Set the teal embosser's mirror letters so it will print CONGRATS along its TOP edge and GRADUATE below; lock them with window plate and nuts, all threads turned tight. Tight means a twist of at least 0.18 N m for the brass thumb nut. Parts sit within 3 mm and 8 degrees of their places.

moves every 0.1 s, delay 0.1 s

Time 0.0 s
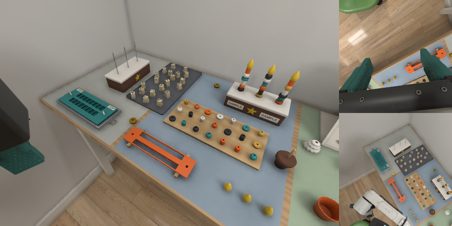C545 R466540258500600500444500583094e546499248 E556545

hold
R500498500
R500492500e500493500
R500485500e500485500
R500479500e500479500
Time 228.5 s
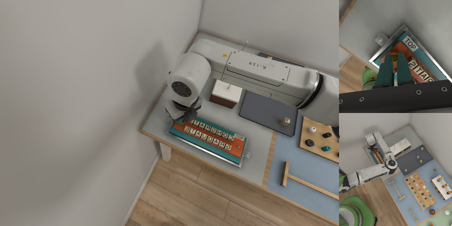C564 R507625303500600500595500532012e583559271 E511564

R500510500500557500500e497523490
R500510500500557500500e496523489
R500510500500557500500e495524488
R500510501500557500500
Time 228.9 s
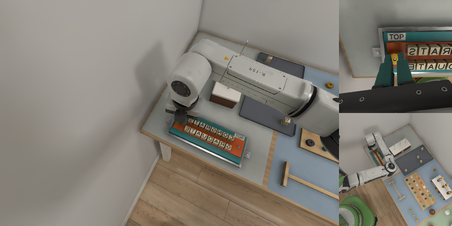C564 R507625303500600500588500453012e582566267 E511564

R500510501500557500500
R501510501500558500500
R501510501500558500500
R501510501500554499500
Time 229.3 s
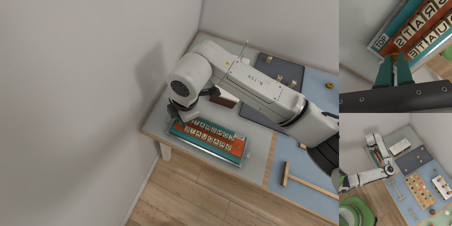C564 R507625303500600500525500403012e580575263 E511564

R501510501500534499500
R501510501500514500500
hold
hold
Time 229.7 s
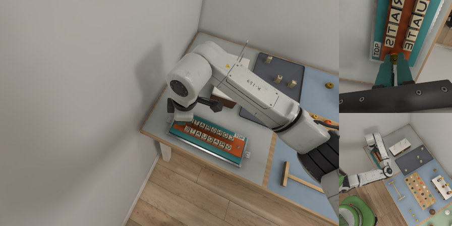C564 R507625303500600500496500400012e578578262 E511564

R501505501
R501501501500497499500
R501499501500478500500
R501499500500458500500e506487507
R501500500500448500500
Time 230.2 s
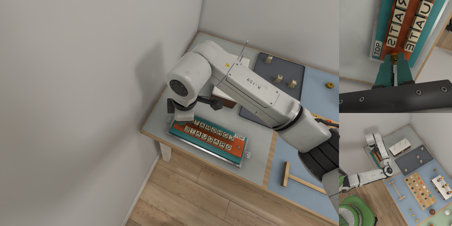C564 R507625303500600500518500402012e580574263 E511564

R500500500500445500500
R500499500500444500500
R500500500500444500500
R500500500500445500500
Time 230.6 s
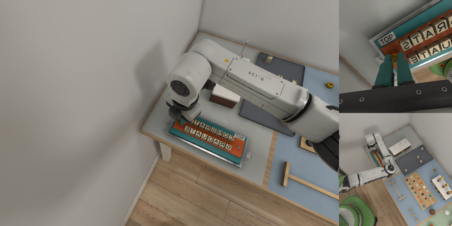C564 R508625303501600500584500445012e582565268 E511564

R501500500499445500500e503484507
R501500499499445500500
R500500500500445501500
R500499500500444501500
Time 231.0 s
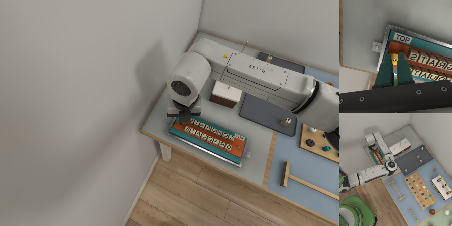C564 R508625303501600500597499523012e583558271 E511564

R500500500500448500500
R500505500500467500500
R500509500500491500500
R500510500500519500500e498514495
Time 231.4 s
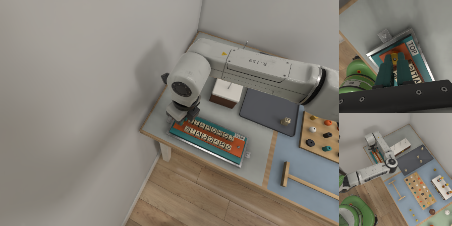C564 R508625303500600500567500574012e583554273 E511564

R500510499500540500500e498520492
R500511500500550500500e498522491
R500512500500552500500e497522491
R500513500500552500500e496523490
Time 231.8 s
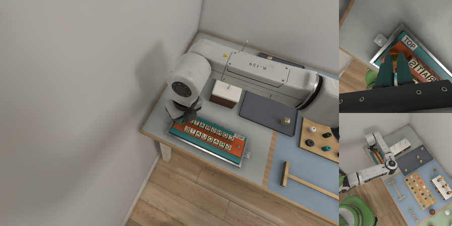C564 R508625303500600500596500527012e583560270 E511564

R500514500500552500500e496524489
R500515501500552500500e495524489
R500515501500552500500e494525488
R500515501500552500500
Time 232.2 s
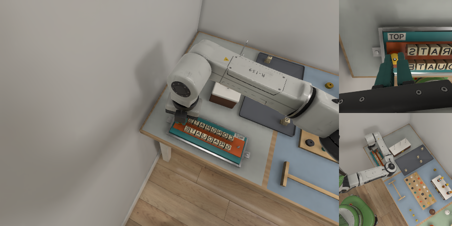C564 R507625303500600500589500455012e582568267 E511564

R500515500500550500500
R500515499500543500500
R499515499500535500500
R499515499500530500500
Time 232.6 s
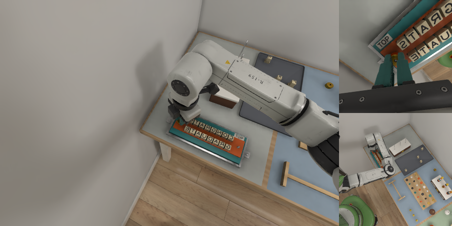C564 R508625304500600500545500411012e580574264 E511564

R499515499500529500500
R499515498500529500500
R498515498500528500500
R498515498499519500500
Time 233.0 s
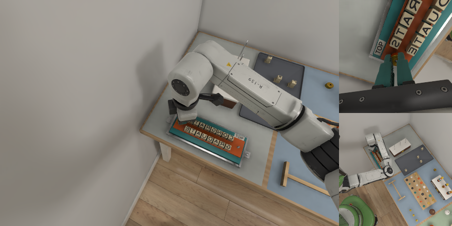C564 R508625304500600500507500400012e579578262 E511564

hold
hold
R498515498500510500500
R498515498500518500500
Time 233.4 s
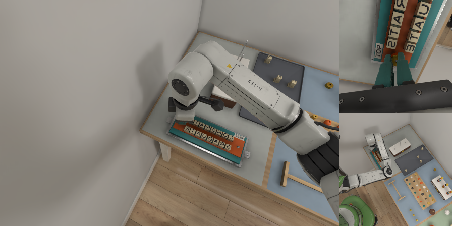C564 R508625304500600500495500400012e578579261 E511564

R497515498500514500500
R497515499
R497515499500503500500
hold
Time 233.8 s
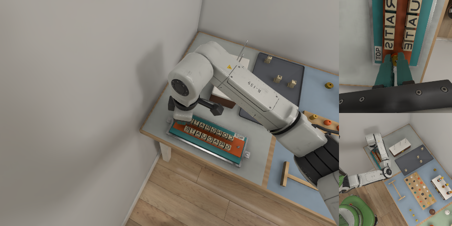C564 R508625304500600500481500402012e577580260 E511564

R497514499500502500500
R497504499500499500500
R498493498500494500540
R502481497500483500540
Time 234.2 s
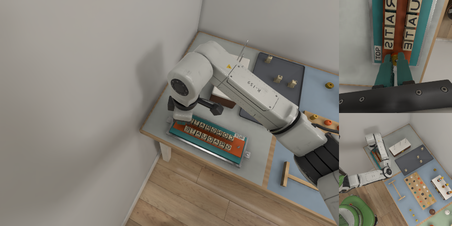C564 R508624303500600500486500401012e578579261 E511564

R508472496500472500540e518469513
R511476493500467500540e525457515
R514482491500466500540e525463509
R516487490499466500540
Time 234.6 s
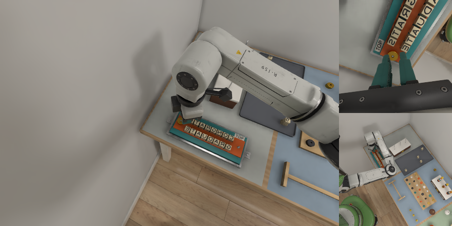C564 R512615300501600500531500405028e586565266 E511564

R516490490499466501500
R516492490500466500500
R516495490500466500500
R515496491499465500500
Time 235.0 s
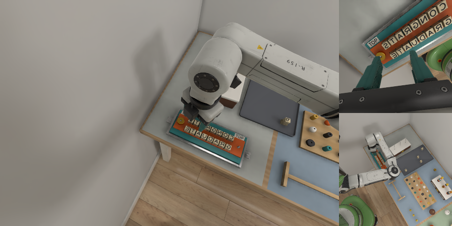C564 R519611296500600500573500432059e594558263 E511564

R516497491499465500500
R515498491500466500500
R515499490500466500500
R514500491500466500500
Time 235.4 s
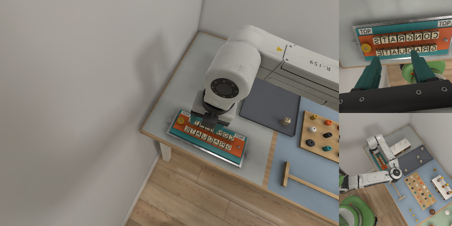C564 R525610292500600500597500476059e601552260 E511564

R515500491500466500500
R514500491500465500500e514491489
R514500491499465500500
R514500491499466500500
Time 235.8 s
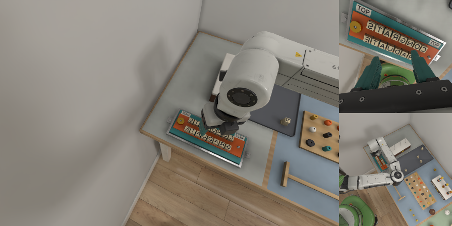C564 R531611288500600500596500527059e607548256 E511564

R514500491500466500500
R514500491500466500500
R514500492500465500500
R514499491500465500500
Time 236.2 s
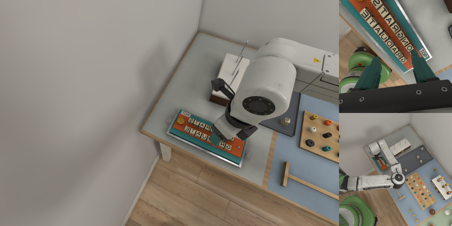C564 R537611285501600500571499571059e612542252 E511564

R514499491500466500500e513490487
R515500491499466500500
R515500491499466500500
R515499491500465500500
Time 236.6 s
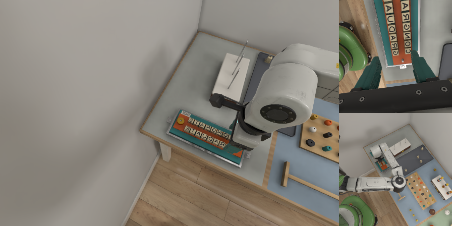C564 R544610281501600500527500596059e617536247 E511564

R515500490500465500500
R516500491500466500500
R516500490499466500500
R517499489499465500500e510490483
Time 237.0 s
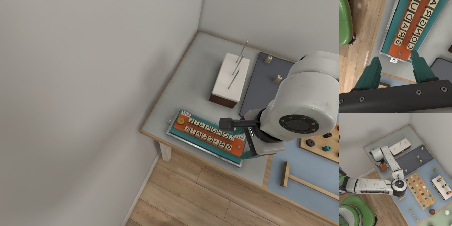C564 R550610277500600500476500597059e621530241 E511564

R518500489500465500500e510490481
R519500489500466501500
R519500488500466500500
R521500486500467500500
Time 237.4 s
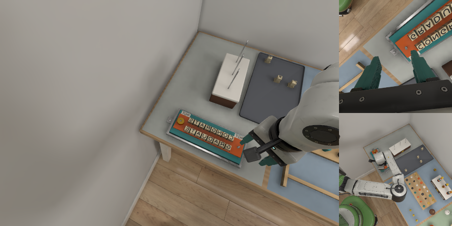C564 R558610272500600500432500573059e626525233 E511564

R521499487500470500500
R518499489499477500500
R512500492499485500500
R506500496500493500500
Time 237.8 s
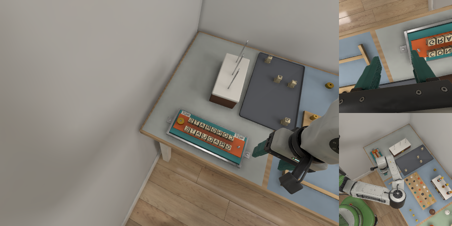C564 R566610267500600500411500545059e629519225 E511564

hold
R501500500
hold
hold
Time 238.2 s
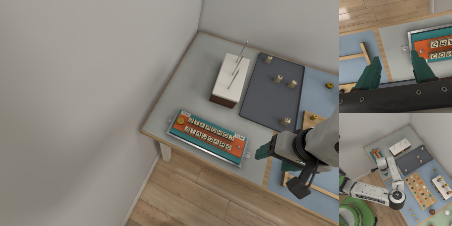C564 R566610267500600500410500544059e629519224 E511564

hold
B501497500
B504490500
B507479500
B511468501
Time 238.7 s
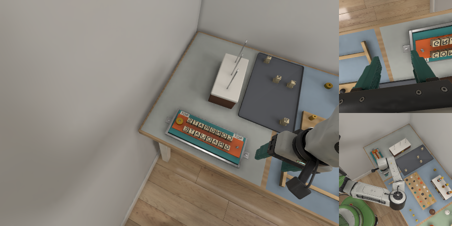C564 R566610267500600500410500544059e631519224 E511564

B514459501
B517452500
B519446500
B520441501
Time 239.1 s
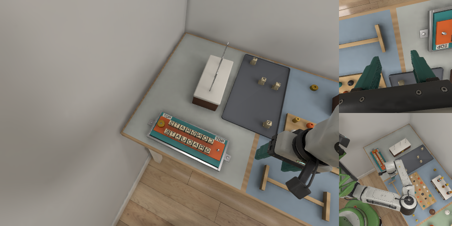C564 R566610267500600500410500544059e632519224 E511564

B521440501
B520441500
B519444500
B518449501
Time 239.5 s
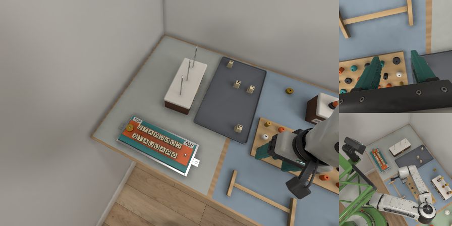C564 R566610267500600500410500544059e632519224 E511564

B515456500
B512464500
B509475500
B505487500
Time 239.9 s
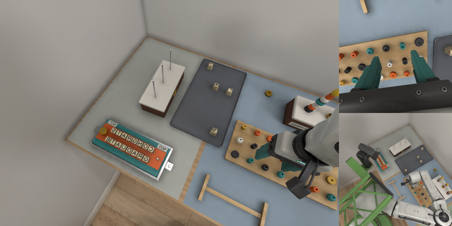C564 R566610267500600500410500544059e630519224 E511564

hold
hold
hold
R504500510500501500479
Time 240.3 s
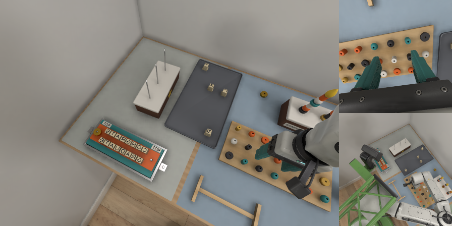C564 R566610267500600500410500544059e629519224 E511564

R508501522501502500500
R514502537502505499500
R518502549503507498500
R521503557504509497500
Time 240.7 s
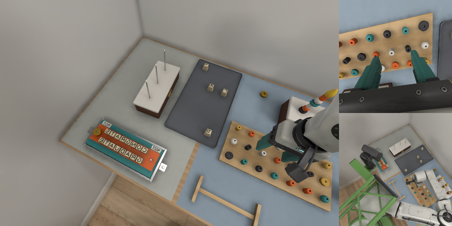C564 R571611279501600502413500549051e627520229 E511564

R522503559505511497500
R523503559505512497500
R523503559505512497500
R523504559505511496500e485511527
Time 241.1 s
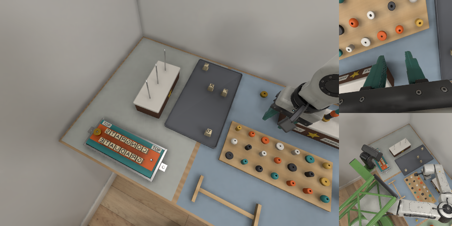C564 R580612303506600507422500562038e622523240 E511564

R522506558505511496500e482514530
R520514553505510496500
R518522546504509496500
R513528532503507497500
